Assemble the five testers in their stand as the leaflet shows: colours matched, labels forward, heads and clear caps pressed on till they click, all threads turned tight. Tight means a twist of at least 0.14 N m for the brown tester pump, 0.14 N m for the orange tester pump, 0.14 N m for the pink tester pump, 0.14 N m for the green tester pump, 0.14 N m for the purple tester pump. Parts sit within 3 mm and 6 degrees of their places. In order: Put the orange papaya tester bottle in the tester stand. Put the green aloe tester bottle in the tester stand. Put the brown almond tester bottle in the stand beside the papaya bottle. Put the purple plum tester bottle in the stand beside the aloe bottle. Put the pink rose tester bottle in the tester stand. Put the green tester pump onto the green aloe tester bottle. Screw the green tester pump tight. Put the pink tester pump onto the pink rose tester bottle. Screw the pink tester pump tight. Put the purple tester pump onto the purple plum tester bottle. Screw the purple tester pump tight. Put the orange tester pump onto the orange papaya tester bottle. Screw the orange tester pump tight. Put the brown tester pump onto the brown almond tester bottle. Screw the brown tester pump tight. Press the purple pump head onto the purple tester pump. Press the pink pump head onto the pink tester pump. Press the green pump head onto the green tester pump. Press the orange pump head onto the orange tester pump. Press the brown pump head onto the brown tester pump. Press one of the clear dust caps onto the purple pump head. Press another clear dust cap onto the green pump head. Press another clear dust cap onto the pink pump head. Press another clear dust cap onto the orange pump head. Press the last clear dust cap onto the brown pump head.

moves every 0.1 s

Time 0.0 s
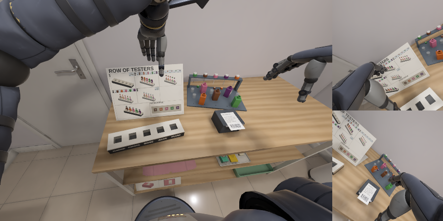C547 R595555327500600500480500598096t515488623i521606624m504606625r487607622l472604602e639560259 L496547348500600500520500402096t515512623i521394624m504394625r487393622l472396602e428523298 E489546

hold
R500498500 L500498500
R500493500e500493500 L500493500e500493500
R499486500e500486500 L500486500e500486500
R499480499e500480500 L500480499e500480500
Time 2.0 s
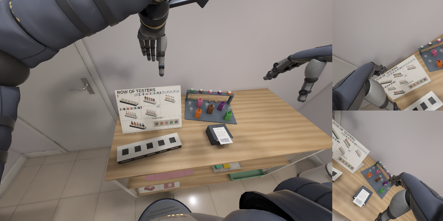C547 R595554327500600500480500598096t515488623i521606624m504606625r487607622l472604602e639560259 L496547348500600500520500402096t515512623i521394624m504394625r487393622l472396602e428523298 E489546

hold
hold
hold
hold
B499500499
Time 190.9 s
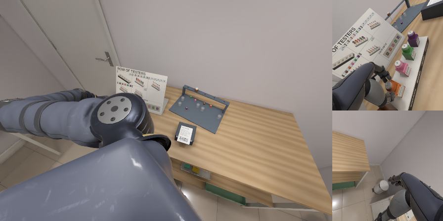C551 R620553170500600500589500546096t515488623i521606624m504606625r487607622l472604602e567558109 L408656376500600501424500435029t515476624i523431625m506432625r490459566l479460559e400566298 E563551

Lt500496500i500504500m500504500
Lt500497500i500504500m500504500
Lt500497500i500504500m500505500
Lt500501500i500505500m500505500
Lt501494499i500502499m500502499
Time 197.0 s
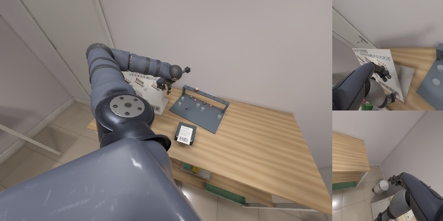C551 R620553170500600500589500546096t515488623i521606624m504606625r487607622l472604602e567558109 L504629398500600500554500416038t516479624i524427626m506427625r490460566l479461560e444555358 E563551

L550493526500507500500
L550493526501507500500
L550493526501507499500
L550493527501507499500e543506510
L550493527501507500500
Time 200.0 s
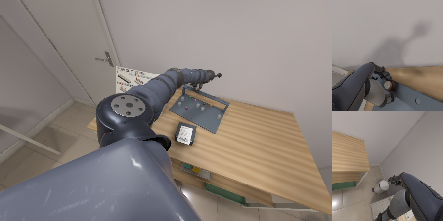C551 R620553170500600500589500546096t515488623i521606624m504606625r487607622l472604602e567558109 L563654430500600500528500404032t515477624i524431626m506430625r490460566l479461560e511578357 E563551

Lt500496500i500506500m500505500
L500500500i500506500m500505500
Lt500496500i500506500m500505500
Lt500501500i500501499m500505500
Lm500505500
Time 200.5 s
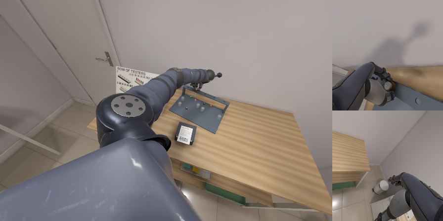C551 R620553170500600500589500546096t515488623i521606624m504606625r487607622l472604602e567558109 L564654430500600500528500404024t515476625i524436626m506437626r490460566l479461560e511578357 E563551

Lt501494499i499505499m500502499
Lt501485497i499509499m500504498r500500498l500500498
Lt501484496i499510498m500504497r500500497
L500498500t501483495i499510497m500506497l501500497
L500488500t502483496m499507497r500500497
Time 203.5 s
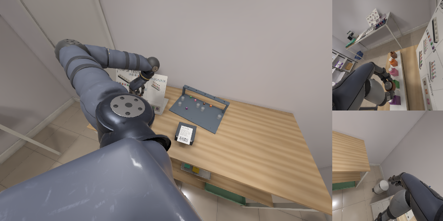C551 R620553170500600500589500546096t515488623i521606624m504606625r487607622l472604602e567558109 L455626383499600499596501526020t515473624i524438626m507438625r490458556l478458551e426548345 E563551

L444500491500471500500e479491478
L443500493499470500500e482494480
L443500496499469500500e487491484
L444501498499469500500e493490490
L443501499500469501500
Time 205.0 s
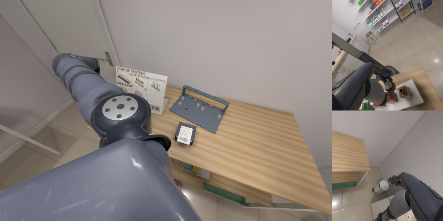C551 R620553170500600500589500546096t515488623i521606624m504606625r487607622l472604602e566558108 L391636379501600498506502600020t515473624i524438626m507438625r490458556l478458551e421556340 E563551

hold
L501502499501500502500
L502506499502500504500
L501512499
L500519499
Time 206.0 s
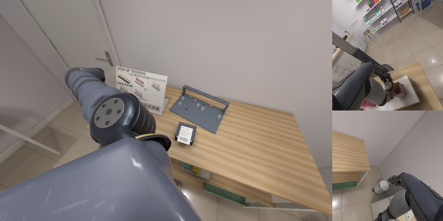C551 R620553170500600500589500546096t515488623i521606624m504606625r487607622l472604602e567558108 L391652379498600500506500600020t515473624i524438626m507438625r490458556l478458551e422568340 E563551

hold
hold
hold
hold
hold
L500501501
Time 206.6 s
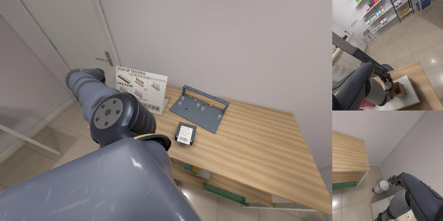C551 R620553170500600500589500546096t515488623i521606624m504606625r487607622l472604602e567558109 L391653379497600500506500600020t515473624i524438626m507438625r490458556l478458551e422570340 E563551

L500502501
L500502500
L500503500
L500503500
L500504500
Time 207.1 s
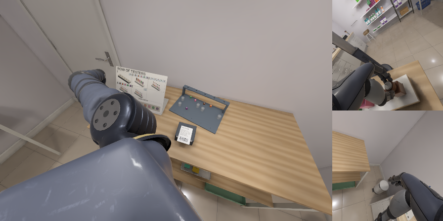C551 R620553170500600500589500546096t515488623i521606624m504606625r487607622l472604602e567558109 L391654379497600500506500600020t515473624i524438626m507438625r490458556l478458551e423572340 E563551

L500505500
L500505500
hold
hold
hold
Lt502476492i498513496m499509496r500499500
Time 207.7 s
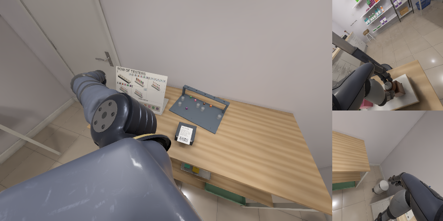C551 R620553170500600500589500546096t515488623i521606624m504606625r487607622l472604602e567558109 L391656379497600500506500600020t515473624i524438626m507438625r490458556l478458551e424575340 E563551

hold
L501500500
hold
hold
hold
L500500499500515500500e488496488
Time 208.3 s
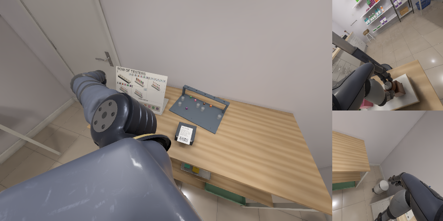C551 R620553170500600500589500546096t515488623i521606624m504606625r487607622l472604602e567558109 L391656379497600500506500600020t515473624i525437626m506438625r490457556l478458551e424575340 E563551

L500500499500531500500
L498500499501544500500e475479477
L499500499500552500500
L499500499500555500500e478473474
L499500500500556500500
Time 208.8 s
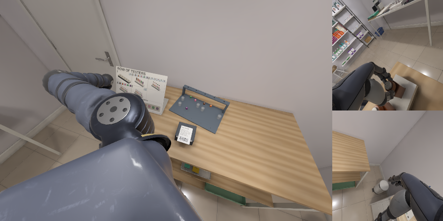C551 R620553170500600500589500546096t515488623i521606624m504606625r487607622l472604602e567558109 L391656379498600502575501566020t515473624i525437626m506438625r490457556l478458551e412564328 E563551

L499500500501555500500
L499500500500555500500
L499500500500556500500e488476476
L499500501501556500500
L498500501501556500500e490483473
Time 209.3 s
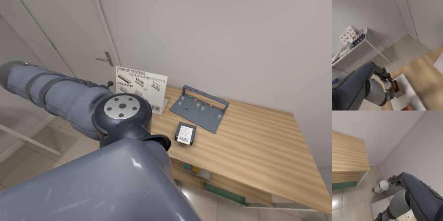C551 R620553170500600500589500546096t515488623i521606624m504606625r487607622l472604602e567558109 L390656379500600503595501469020t515473624i525437626m506438625r490457556l478458551e405549316 E563551

L498501501500555500500e491489473
L499501501500552500500e491498473
L499500500501546500500
L499500500501528500500e496503487
hold
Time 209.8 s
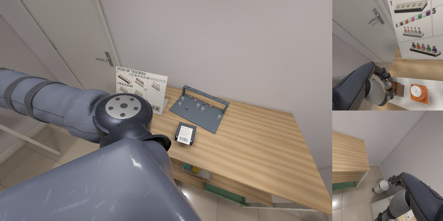C551 R620553170500600500589500546096t515488623i521606624m504606625r487607622l472604602e567558109 L391656379502600501541501409020t515473624i525437626m506438625r490457556l478458551e402547305 E563551

L499500501500501499500
hold
L499500500500500500500
Lt501480494i498512496m500507498
Lt500488497i498508498m500504499
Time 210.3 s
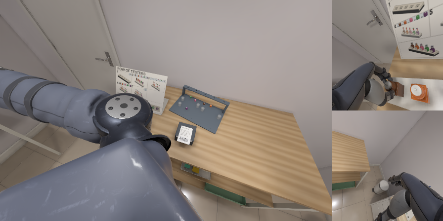C551 R620553170500600500589500546096t515488623i521606624m504606625r487607622l472604602e567558109 L390656380502600501540500408020t515473624i525437626m506438625r490457556l478458551e402547305 E563551

Lt500496499i499503499m500502499
Lt500501500i500499500m500500499e499502497
L500499500t500502500i500498500m500498500
L500498500500498500500t500502500i500497500m500497500
L500499500500485500500t500503500i500496500m500496500
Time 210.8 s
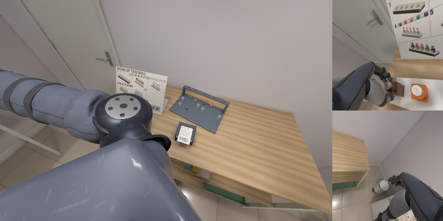C551 R620553170500600500589500546096t515488623i521606624m504606625r487607622l472604602e567558109 L390656380502600501541500409026t515476624i525435626m506435625r490457556l478458551e402547305 E563551

L501499500500470500500t500506500i500491500m500492500r500501502l501502502
L502500500500458500500t500504500i499493499r500502506l500501502e499517501
L502500500500451501500t500502500r500501504l501502505e501524507
L502500500499447500500r500501503l500501503
L501500501499445500500r500500502e510522530
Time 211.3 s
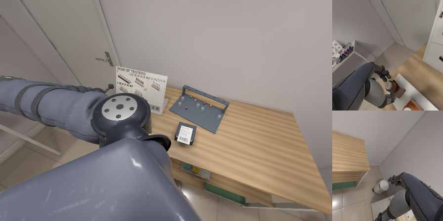C551 R620553170500600500589500546096t515488623i521606624m504606625r487607622l472604602e567558109 L391655380501600503593500462038t515480624i524427625m506427625r490459561l479460555e402555308 E563551

L501500501499444500500l501501503e513525533
L501501501498444500500r500500502l501501503e516527534
L501500501498444500500r500500502
L501499501499443500500r500500502l500500502e521526532
L500499501499443500500r500500502
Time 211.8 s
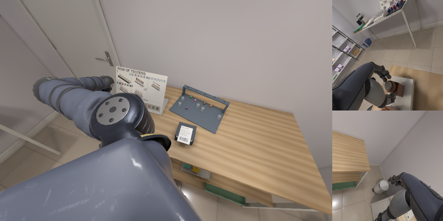C551 R620553170500600500589500546096t515488623i521606624m504606625r487607622l472604602e567558109 L391655379499600501580500560038t515480624i524427625m506427625r490459564l479461559e410568324 E563551

L500500501499444499500e527526530
L500499501500449499500
L500500500500454499500r500501501
L499499499500470500500
L500499499500488500500
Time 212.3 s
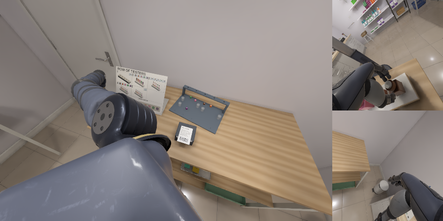C551 R620553170500600500589500546096t515488623i521606624m504606625r487607622l472604602e567558108 L391656380501600501511499599038t515480624i524427625m506427625r490460566l479461560e423579338 E563551

hold
hold
hold
hold
hold
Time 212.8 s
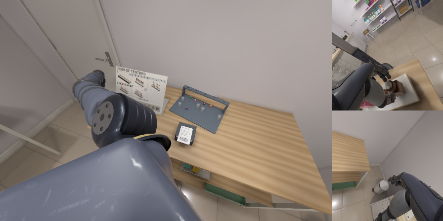C551 R620554170500600500589500546096t515488623i521606624m504606625r487607622l472604602e566558109 L391655380500600500506500600038t515480624i524427625m506427625r490460566l479461560e424579338 E563551

L499501501
hold
hold
hold
Lt500495500i500504500m500505500
hold
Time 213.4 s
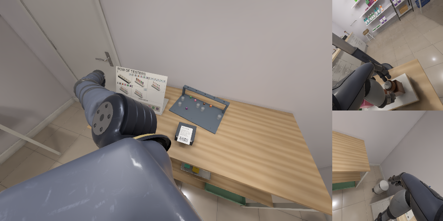C551 R620553170500600500589500546096t515488623i521606624m504606625r487607622l472604602e566558109 L391656380500600500506500600036t515479624i524427625m506428625r490460566l479461560e424579339 E563551

Lt500495500i500504500m500505500
Lt500495500i500504500m500505500
Lt500496500i500504500m500505500
Lt500496500i500504500m500505500
Lt500501500i500504500m500500499
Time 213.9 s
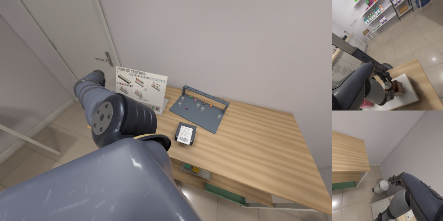C551 R620553170500600500589500546096t515488623i521606624m504606625r487607622l472604602e566558109 L391656380500600500506500600024t515473625i524433625m506434626r490460566l479461560e424579339 E563551

Li500505500m500499499
Lt500495499i500501500m500503499
Lt502481495i499505498m500509497r500499498l500499498
Lt502476493i499507497m500511496r500500497l501500497
Li499509497m500511496l501499497
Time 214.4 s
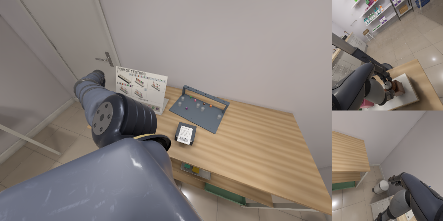C551 R620553170500600500589500546096t515488623i521606624m504606625r487607622l472604602e566558109 L391656380500600500506500600022t515472624i524435625m506435625r490460565l478461559e424579339 E563551

L500500500500505500500t502479493i498510497m500512496r500500497l501499497
L500501500500519500500t502479493i498510497r500500497
L499502500500534501500m499512495l500500498e478489479
L499502499500546501500t501477492i498511497m499513495r500500497l500500498
L499501500500553500500t501475491i498512496m499514494l500500498e473479471
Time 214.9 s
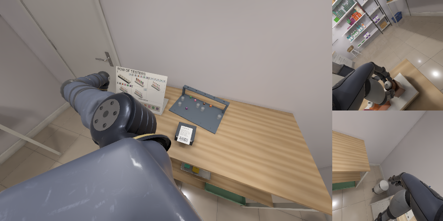C551 R620554170500600500589500546096t515488623i521606624m504606625r487607622l472604602e566558109 L390656380499600500549500587020t516471624i524435625m506436625r490460560l479460554e416574331 E563551

L500502500500555500500t501472489i498514496m500515494r500499497l500499498
L500502500500555500500t501470488i498514495m500515493l500499498e479475472
L500501500500556500500r500499498e481475471
L499502500500556500500r500499498e483477470
L499501500500556500500
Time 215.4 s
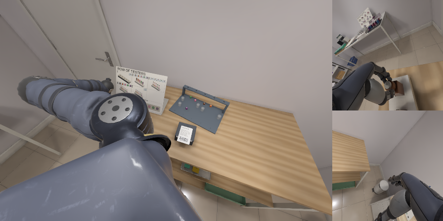C551 R620553170500600500589500546096t515488623i521606624m504606625r487607622l472604602e566558109 L391656380499600500600501504020t516471624i523436625m506436625r490459557l478459552e405561316 E563551

L499501500500556500500e491468479
L499502500500556500500r499499499l500499499
L500502500500555499500
L499501500500552499500e495490482
L499501500501542500500
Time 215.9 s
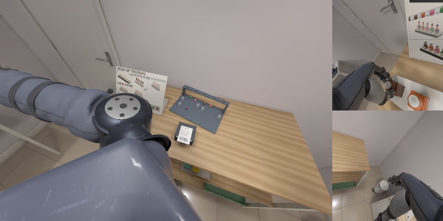C551 R620553170500600500589500546096t515488623i521606624m504606625r487607622l472604602e566558109 L391656380500600499558499418020t516471624i523436625m506436625r489458556l478458551e402548307 E563551

L499501500501523500500
hold
Lt500471488m500516493r500499500
hold
Lt499482494i499509497m500510496
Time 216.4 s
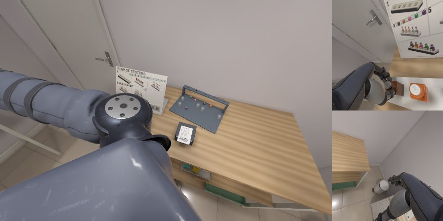C551 R620553170500600500589500546096t515488623i521606624m504606625r487607622l472604602e566558109 L391656379500600500540500408020t516471624i523436625m507436625r490457556l478458551e401547305 E563551

Lt500497500i500501500m499502500r500501500
L499500501t501501500i500499500m499499500
Lt501502500i500497500m500497500
L500500501t500502500i500496500m500496500
Lt500506500i500493500m500494500r500500501l500501501
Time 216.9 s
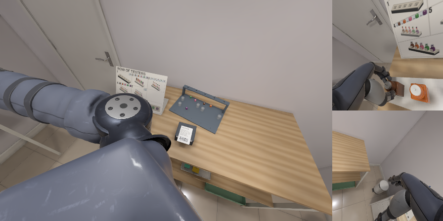C551 R620553170500600500589500546096t515488623i521606624m504606625r487607622l472604602e567558109 L391656380500600500540500408027t516474625i524432625m506432625r490458556l478458551e402547305 E563551

L500499500500495500500t499509500i500492500m500492500r500501502
L500499500500481500500t499506500i500495500r500501506l501502505
L500500500500466500500r500501504l501501503
L501500500500454500500l501501506e504509516
L500500501500447500500r500500502e509506529
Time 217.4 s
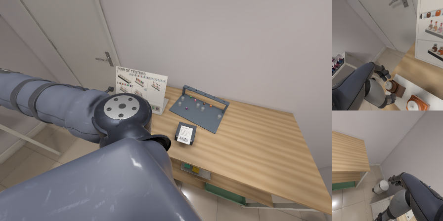C551 R620553170500600500589500546096t515488623i521606624m504606625r487607622l472604602e567558109 L391656380500600500576500434041t515481625i524426625m506425625r490459561l478460555e402550307 E563551

L500501501500444500500l500501504
L501501501499444500500r500500502l500500502e512518532
Re500500500 L501500501499444500500r500500502e513524529
L500499500499444500500r500500502l501500501e514530526
L500500500499443500500r500500502e517531526
